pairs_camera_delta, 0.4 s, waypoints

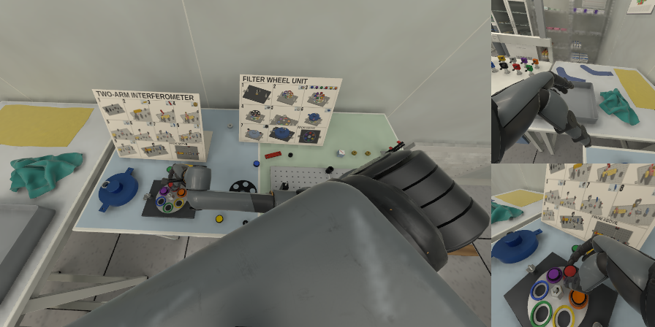R -295 80 664, -55 62 55, -29 -77 57, 14, tips 16 25 123, 25 65 125, 6 45 64, -14 43 57. L -657 159 311, -20 -15 97, 95 -28 16, 96, tips 17 13 122, 29 -106 123, 6 -107 125, -18 -107 121. Base. Head -28 60. Camera 673, 0 -49 -87

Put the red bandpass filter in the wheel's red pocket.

R: position x=+1 y=+5 z=+7 rotation rx=-0.5 ry=-0.4 rz=+0.3 grip=-14 thumb thumb_x=+2 thumb_y=+4 thumb_z=-1 index index_x=+0 index_y=-5 index_z=-1 middle middle_x=+0 middle_y=-1 middle_z=+2 ring ring_x=+0 ring_y=-1 ring_z=+2 | L: position x=+0 y=+0 z=+0 | base forward=+0 left=+0 turn_left=+0.0
